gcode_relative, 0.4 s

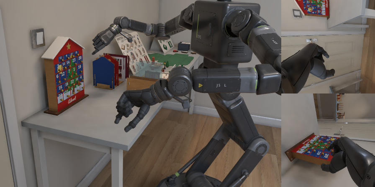R 516 -374 269, 67 -24 -71, 34 94 0, 33, tips 15 14 125, 15 80 126, 6 43 74, -10 41 66, -21 39 59. L 518 375 200, 66 23 -71, -34 94 0, 28, tips 15 -17 124, 15 -76 125, 6 -44 74, -10 -40 66, -22 -39 59. Base. Camera 672 1113 587, -25 -90 -35, -96 26 3

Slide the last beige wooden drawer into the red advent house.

T1 G91 G1 X-24.9 Y25.1 Z1.1 A0.0 B0.0 C0.0 S32.7
T2 G91 G1 X0.0 Y0.0 Z0.0 A0.0 B0.0 C0.0 S27.7
